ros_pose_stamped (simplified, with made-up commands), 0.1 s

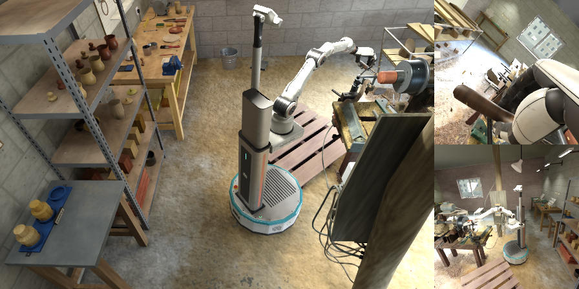R 939 53 271, 31 -24 -92, 84 -38 38, 26, tips 22 38 177, 30 86 178, 7 85 178, -18 82 172, -39 83 155. Base. Camera -965 -942 1387, 33 61 -72, 85 -53 -5
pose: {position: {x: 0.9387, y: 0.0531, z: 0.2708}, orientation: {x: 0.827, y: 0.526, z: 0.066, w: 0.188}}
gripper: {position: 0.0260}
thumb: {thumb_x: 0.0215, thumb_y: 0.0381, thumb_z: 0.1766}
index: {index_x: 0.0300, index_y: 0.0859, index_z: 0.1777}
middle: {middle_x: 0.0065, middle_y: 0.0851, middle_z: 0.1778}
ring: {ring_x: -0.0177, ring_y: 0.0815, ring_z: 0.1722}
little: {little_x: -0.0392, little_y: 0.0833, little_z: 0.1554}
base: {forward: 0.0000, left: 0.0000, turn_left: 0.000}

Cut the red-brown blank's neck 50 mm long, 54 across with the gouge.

pose: {position: {x: 0.9369, y: 0.0482, z: 0.2713}, orientation: {x: 0.828, y: 0.524, z: 0.063, w: 0.189}}
gripper: {position: 0.0115}
thumb: {thumb_x: 0.0165, thumb_y: 0.0660, thumb_z: 0.1677}
index: {index_x: 0.0291, index_y: 0.0731, index_z: 0.1735}
middle: {middle_x: 0.0063, middle_y: 0.0732, middle_z: 0.1723}
ring: {ring_x: -0.0174, ring_y: 0.0790, ring_z: 0.1713}
base: {forward: -0.0001, left: 0.0000, turn_left: 0.000}
